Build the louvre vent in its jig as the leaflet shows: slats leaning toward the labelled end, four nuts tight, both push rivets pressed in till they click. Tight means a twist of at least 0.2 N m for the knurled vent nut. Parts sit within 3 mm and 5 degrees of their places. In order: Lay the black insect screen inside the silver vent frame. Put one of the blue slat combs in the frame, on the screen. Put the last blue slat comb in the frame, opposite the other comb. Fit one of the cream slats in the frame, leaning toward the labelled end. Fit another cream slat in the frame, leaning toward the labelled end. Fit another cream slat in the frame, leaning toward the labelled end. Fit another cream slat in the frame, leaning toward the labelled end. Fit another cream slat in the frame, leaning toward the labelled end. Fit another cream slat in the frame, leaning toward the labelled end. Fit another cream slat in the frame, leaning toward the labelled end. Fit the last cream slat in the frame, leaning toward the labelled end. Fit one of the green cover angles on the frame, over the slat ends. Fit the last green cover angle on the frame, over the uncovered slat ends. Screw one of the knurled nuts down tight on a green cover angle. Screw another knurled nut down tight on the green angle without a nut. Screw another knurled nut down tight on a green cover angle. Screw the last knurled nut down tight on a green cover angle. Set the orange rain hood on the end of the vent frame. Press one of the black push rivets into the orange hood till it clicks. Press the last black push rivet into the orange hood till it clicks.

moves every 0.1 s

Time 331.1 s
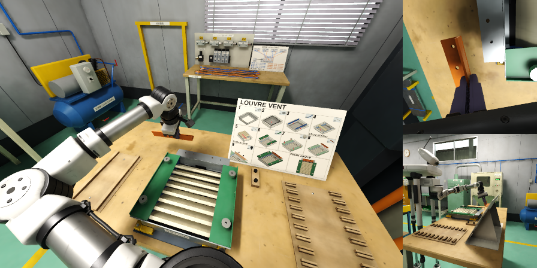C539 R473608377505595531481531407002e420568285 E500539

R551501449499503500500
R550501450499503499500
R548501452499503499500
R540507459
R530514469500502500500
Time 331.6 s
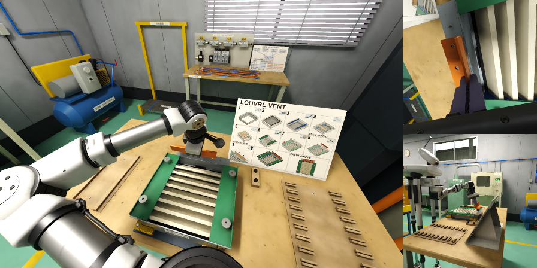C539 R500609350507595530476530408002e421564284 E500539

R518521483
R508522493500501499500
R502514498
R501505499
hold
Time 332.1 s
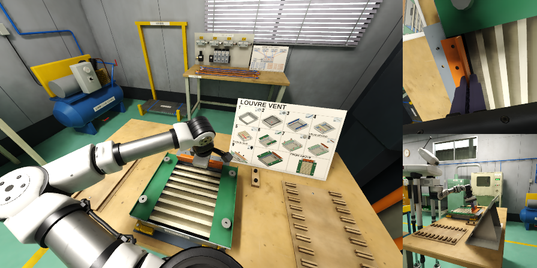C539 R504617345508595530475531408002e421567286 E500539

hold
hold
R502499510
R504498519
R506498523500500501500
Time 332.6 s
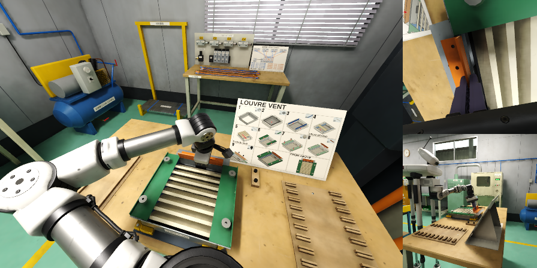C539 R506617350508595529475530408002e422566288 E500539

R505499521
R503503513
R501507505
R500509501
R500508500
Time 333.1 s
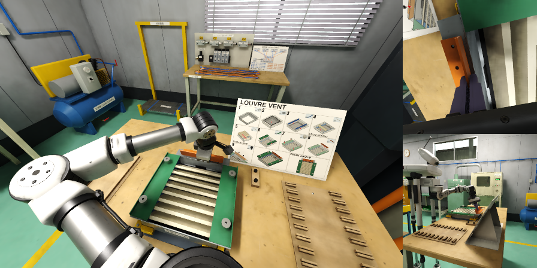C539 R507620355507595530475530408002e425567293 E500539

hold
hold
hold
R500501500500500500514
hold
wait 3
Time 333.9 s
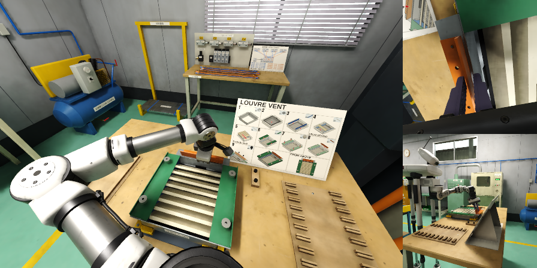C539 R507620355507595530475530408016e424568293 E500539

hold
hold
hold
R499488497
R499475494500500500514
R502465493499503501500e501487498
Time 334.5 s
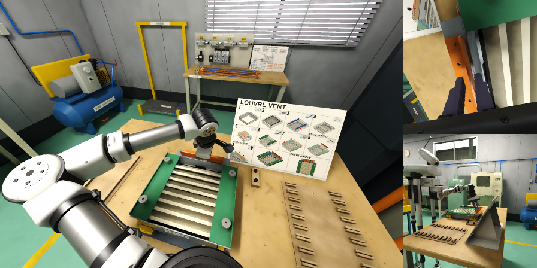C539 R507614353507595530475530408016e424565292 E500539

R508465495499507501500
R518478497498515503500
R528494498497523505500
R539503498496531506500
R544505497496535507500
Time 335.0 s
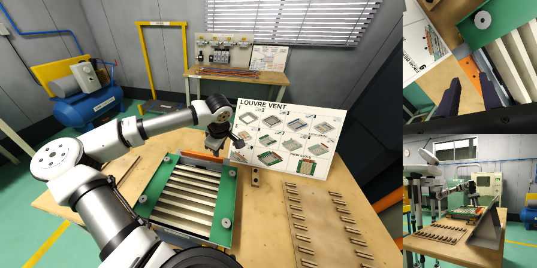C539 R520607352510597521440523423030e431561301 E500539

R546505496496538507500
R547505496495539507500
R548504497495539507500
R547504496496539508500
R544504496496537507500
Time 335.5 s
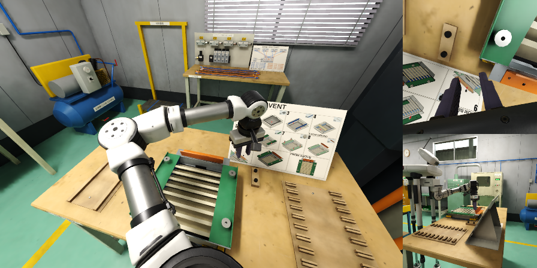C539 R544609350507600507402508480030e452561320 E500539

R540504497496534506500
R534504498497529505500
R529506498498524505500
R520518498498517504500
R513531499499511502500
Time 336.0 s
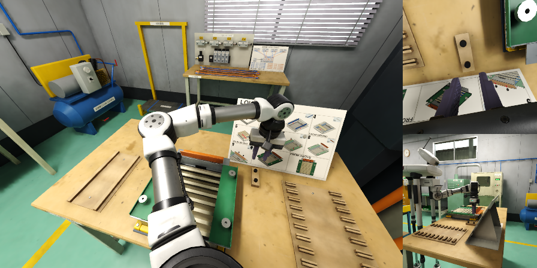C539 R559615349499600499403499523030e471563330 E500539

R506533500500506500500
R502526500500502500500
R500514500
R500505500
hold
R500500500
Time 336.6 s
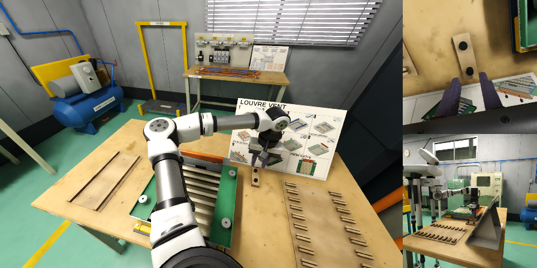C539 R560624349499600499403499526030e473568331 E500539

hold
hold
R500509500
R500517500
R500519500
R500516500
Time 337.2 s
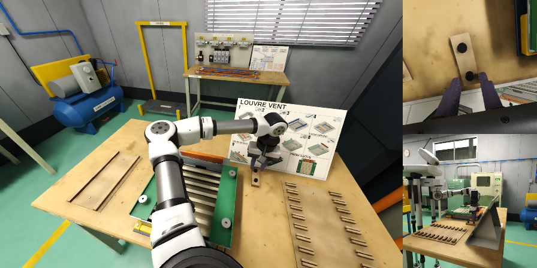C539 R560630349499600499403499526030e472571332 E500539

R501514500
R500512500
R500507500
hold
hold
R500500500500500499470
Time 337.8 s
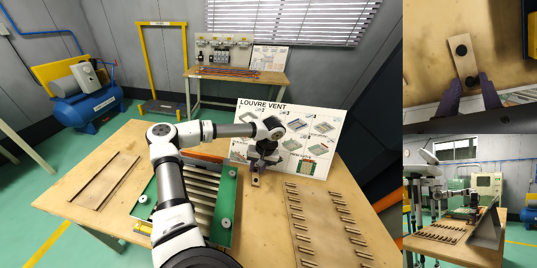C539 R560634349499600499403499526030e472573332 E500539

hold
R500500500500500500500
hold
hold
hold
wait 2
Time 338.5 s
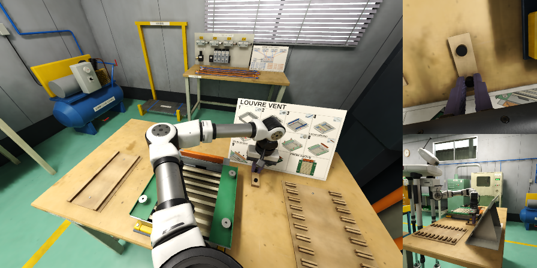C539 R560634349499600499403499526013e472573332 E500539

R500488500
R500475500
R499460500
R495452501
R478453506
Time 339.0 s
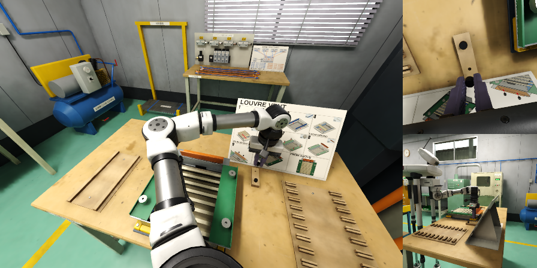C539 R559619349499600500403500526013e472566331 E500539

R458463511e468489485
R441479515
R434493517
R432500517
R435502517
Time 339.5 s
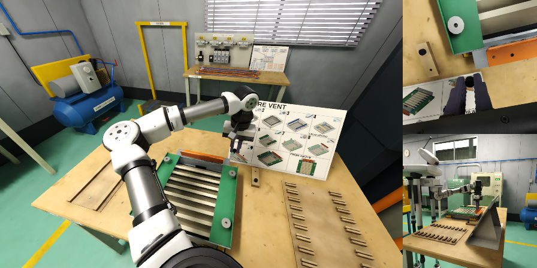C539 R534609355500600499403500526013e450565320 E500539

R446508514
R459515510
R477521506
R490522503
R498514500
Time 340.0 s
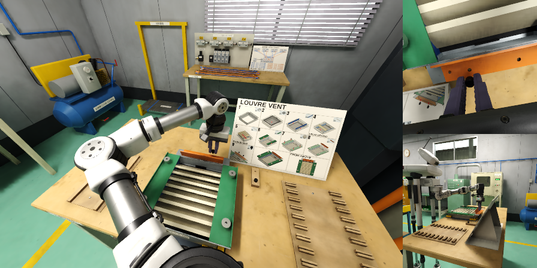C539 R513617361500600499403500526013e439571312 E500539

R500506500
hold
R501500500
hold
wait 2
R499503498
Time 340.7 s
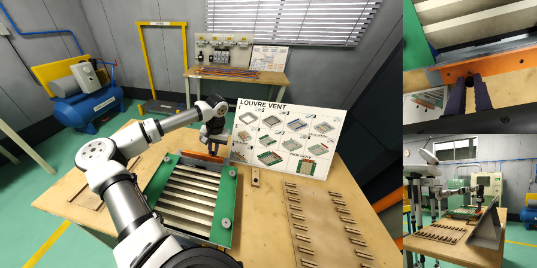C539 R513618361500600499403500526013e439571312 E500539

R499507496
R499510497
R500510499
R500507500
hold
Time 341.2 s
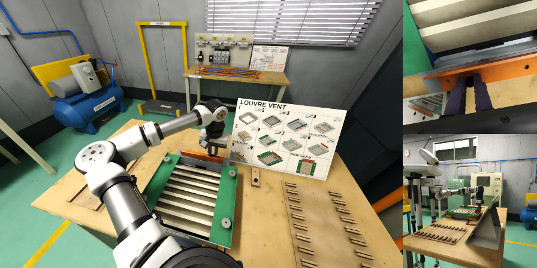C539 R513623359500600499403500526013e438573311 E500539

hold
hold
R500502500
R500505500
R500507500
R500508500
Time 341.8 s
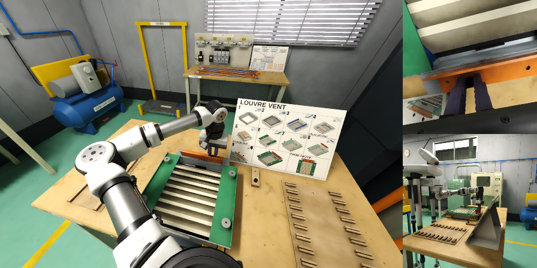C539 R513623360500600500403500526013e438574311 E500539

R500511500
R500513500
hold
hold
R500508500
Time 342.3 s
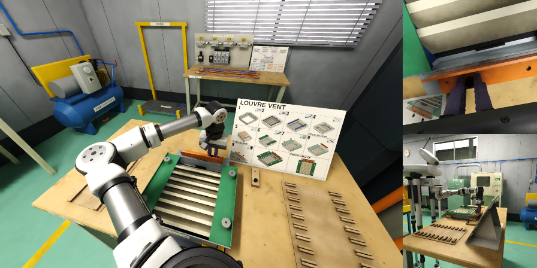C539 R513624360500600500403500526014e438574311 E500539

R500505500
R500501500
R500498500
R500497500
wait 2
R500500500
hold
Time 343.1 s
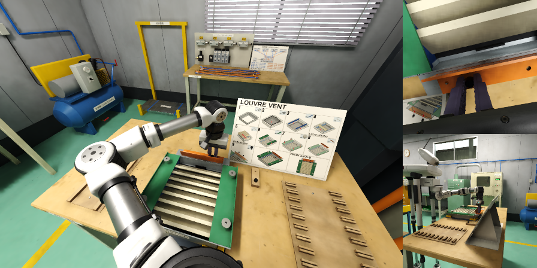C539 R513624359500600499403500526013e438574311 E500539

hold
hold
R500500500500500500510
hold
hold
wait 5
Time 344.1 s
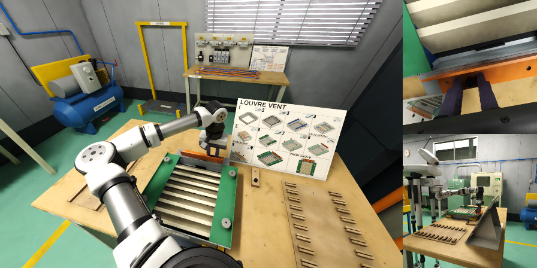C539 R513624359500600499403500526023e438574311 E500539

R500486500
R502472499500500500506
R511466494
R524471488
R540482480
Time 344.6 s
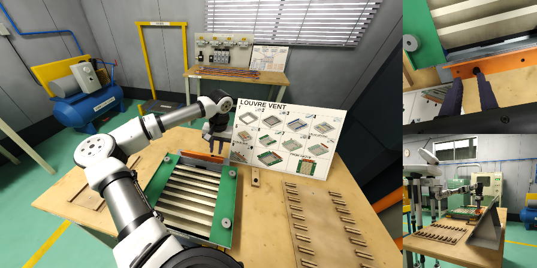C539 R517612357500600500403500526025e441567313 E500539

R552494473
R558500470
R559502469
R556503471
R551507473
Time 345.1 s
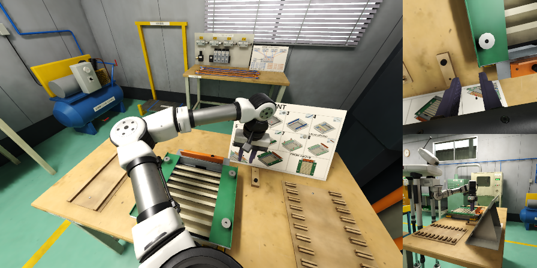C539 R546611343499600500403499526029e459562324 E500539

R538519480
R523529488
R510531495
R503525498
R500514500
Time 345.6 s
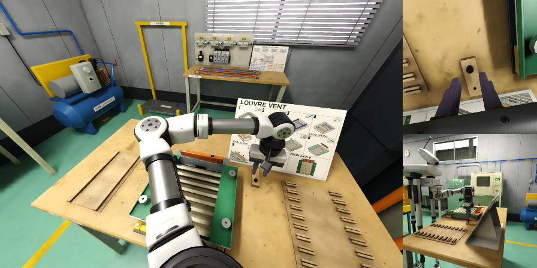C539 R557623337499600500403499526029e468567329 E500539

R500505500
hold
R500500500
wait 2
R500508500
R500517500
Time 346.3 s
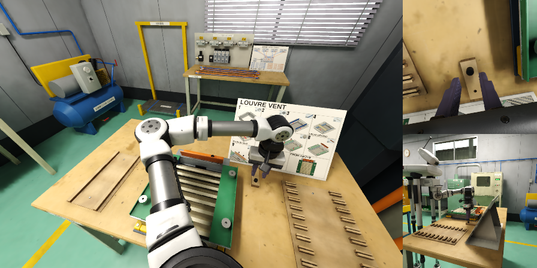C539 R557624337499600500403500526029e468568330 E500539

R500519500
R500516500
R500514500
R500512500
R500507500
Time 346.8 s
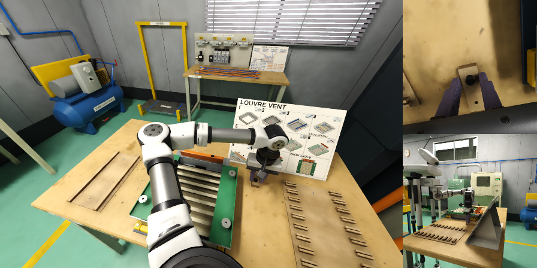C539 R557634337499600500403500526029e468572330 E500539

hold
hold
R500500500500500500470
hold
hold
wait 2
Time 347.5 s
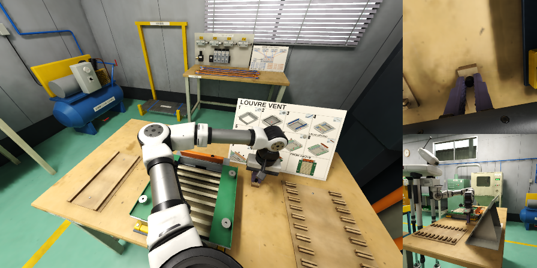C539 R557634337499600500403500526014e468572330 E500539

hold
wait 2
R500489500
R500476500
R499463500
R497455501
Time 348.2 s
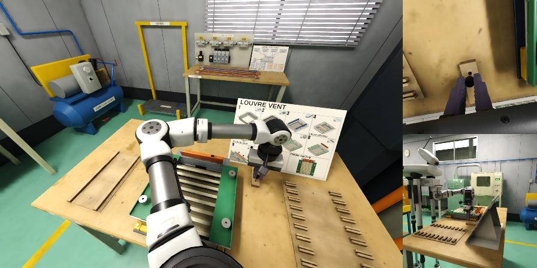C539 R557626337500600500403500526013e468568330 E500539

R483454508
R467460516
R451476522
R443491526
R439499528
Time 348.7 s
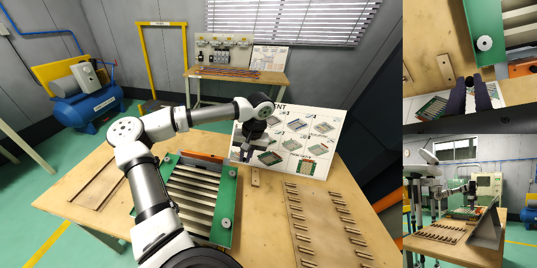C539 R539609345500600500403500526013e453563321 E500539

R438500529
R438500528
R438501528e470496471
R440501527e475491472
R443501526e480496477
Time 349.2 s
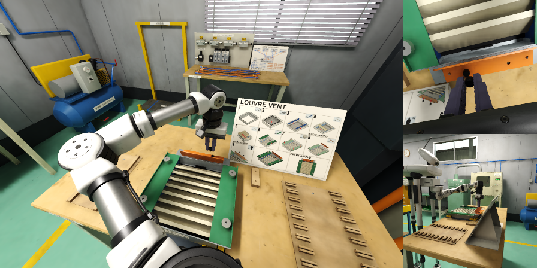C539 R507609359500600499403500526013e436564306 E500539

R453508521
R466515516
R481521509
R492522504
R498514501
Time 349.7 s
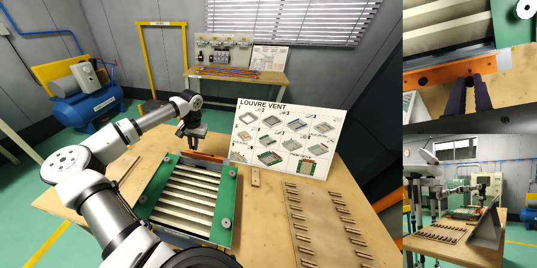C539 R491616366500600499403500526013e430568301 E500539

hold
hold
R501500500
hold
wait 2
R499504498
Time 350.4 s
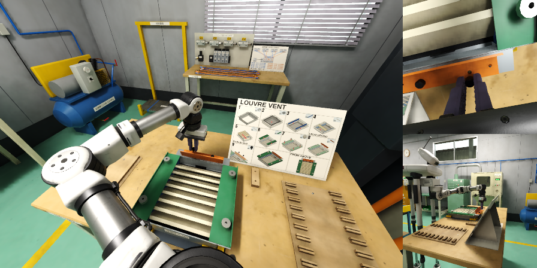C539 R491619366500600499403500526013e430569301 E500539

R499507496
R499510497
R500509499
R500506500
hold
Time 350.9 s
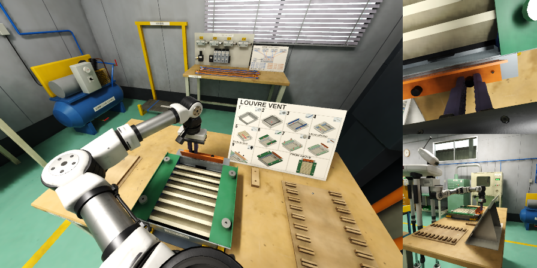C539 R491622365500600499403500526013e429571301 E500539

R500501500
hold
hold
R500502500
R500505500
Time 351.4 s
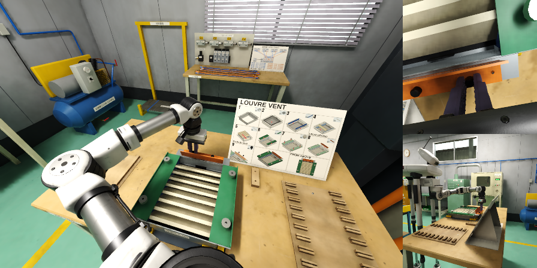C539 R491623365500600499403500526013e429571301 E500539

R500507500
R500508500
R500511500
R500513500
R500512500
